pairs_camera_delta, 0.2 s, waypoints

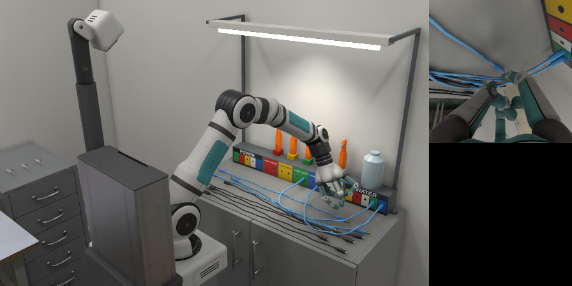R 440 215 1533, 33 94 -2, 53 -20 -82, 39, tips 0 28 100, 14 -4 146, 16 22 108, -16 22 108, -14 -4 146. Base. Camera 875, -3 -92 -39

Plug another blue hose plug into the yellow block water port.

position x=+2 y=+25 z=+9 rotation rx=-0.1 ry=-0.4 rz=-0.3 grip=-1 thumb thumb_x=+0 thumb_y=+0 thumb_z=+0 index index_x=+0 index_y=+1 index_z=-1 middle middle_x=+0 middle_y=+0 middle_z=+0 little little_x=+0 little_y=+0 little_z=+0 | base forward=+0 left=+0 turn_left=+0.0
